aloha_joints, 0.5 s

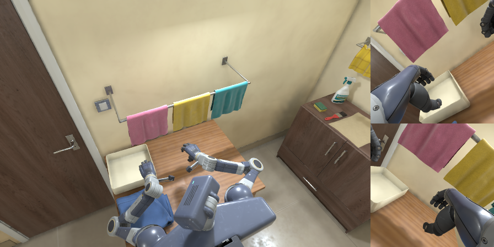R joints 53 75 -69 127 36 -81 56, 497 -144 1057, 44 7 -90, 89 12 44, 52, tips 15 13 124, 21 80 125, 4 80 125, -13 81 121, -27 82 109. L joints 27 58 -56 127 15 -100 47, 489 90 1055, 45 -5 -89, -89 7 -45, 52, tips 15 -13 125, 21 -80 125, 4 -80 126, -12 -81 122, -28 -83 109. Torso joints 528. Base. Camera -219 208 2159, 63 -30 -72, -43 -90 0
[0.479, 1.009, -0.985, 2.209, 0.254, -1.753, 0.817, 0.54, 0.015, -0.013, 0.125, 0.021, -0.080, 0.125, 0.004, -0.080, 0.126, -0.012, -0.081, 0.122, -0.028, -0.083, 0.109, 0.916, 1.307, -1.204, 2.223, 0.622, -1.410, 0.973, 0.54, 0.015, 0.013, 0.124, 0.021, 0.080, 0.125, 0.004, 0.080, 0.125, -0.013, 0.081, 0.121, -0.027, 0.082, 0.109, 0.528, 0.000, 0.000, 0.000]

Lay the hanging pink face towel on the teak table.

[0.665, 0.827, -1.206, 2.273, -0.133, -1.361, 0.851, 0.54, 0.015, -0.013, 0.125, 0.021, -0.080, 0.125, 0.004, -0.080, 0.126, -0.012, -0.081, 0.122, -0.027, -0.083, 0.109, 0.902, 1.153, -1.406, 2.277, 0.036, -1.265, 1.145, 0.54, 0.015, 0.013, 0.124, 0.021, 0.080, 0.125, 0.004, 0.080, 0.125, -0.013, 0.080, 0.121, -0.027, 0.082, 0.109, 0.528, 0.000, 0.000, 0.000]
